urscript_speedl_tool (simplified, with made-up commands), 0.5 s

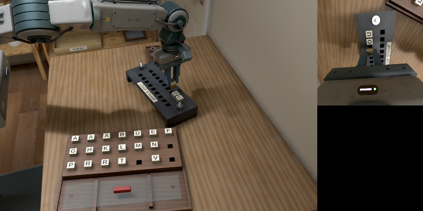R 29 600 771, -1 100 0, -86 -1 -51, 19. Camera 697, -2 68 73, 100 2 0

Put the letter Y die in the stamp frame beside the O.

speedl(in_tool([-0.001, 0.000, 0.030, 0.00, 0.00, 0.01]), a=5)
rq_move(234)
